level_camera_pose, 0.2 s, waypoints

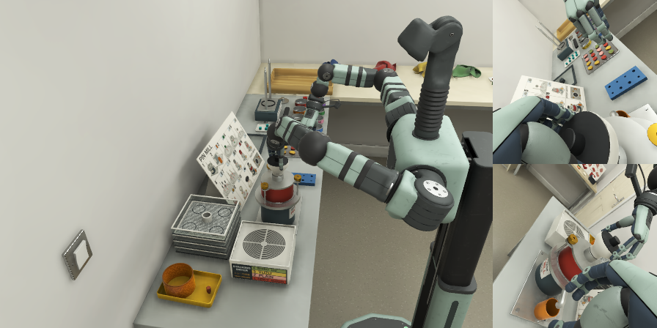R 212 853 1462, 0 100 -1, -55 -1 -84, 35, tips 13 15 104, 20 63 106, 5 63 105, -8 34 56. L 75 844 1293, 5 100 1, 14 1 -99, 74, tips 13 4 105, 17 -83 106, 3 -81 105, -10 -79 102. Base. Camera 1118, -3 55 84, 100 5 0
R553713615500600499445499416035t500500500i500500500m500500500r500500500 L519711573505600501514501401074t500500500i500500500m500500500r500500500 B500500500

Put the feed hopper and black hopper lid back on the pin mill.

L519712573505600501514501401059t501483502i499505501m501506500
